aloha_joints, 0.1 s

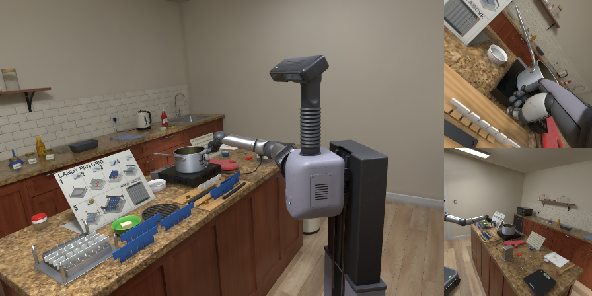R joints 142 100 53 71 -115 -60 21, 399 -666 140, 9 -5 -99, 70 -71 10, 8, tips 13 29 105, 20 49 106, 5 50 106, -8 34 55. Torso joints 827. Base. Camera 394 941 657, -6 -97 -26, -99 8 -8
[2.477, 1.749, 0.919, 1.243, -2.009, -1.041, 0.364, 0.10, 0.013, 0.029, 0.105, 0.020, 0.049, 0.106, 0.005, 0.050, 0.106, -0.008, 0.034, 0.055, 0.827, 0.000, 0.000, 0.000]

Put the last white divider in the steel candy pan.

[2.477, 1.753, 0.924, 1.246, -2.013, -1.045, 0.363, 0.10, 0.013, 0.029, 0.105, 0.021, 0.050, 0.106, 0.005, 0.049, 0.105, -0.008, 0.034, 0.054, 0.827, 0.001, 0.000, 0.001]
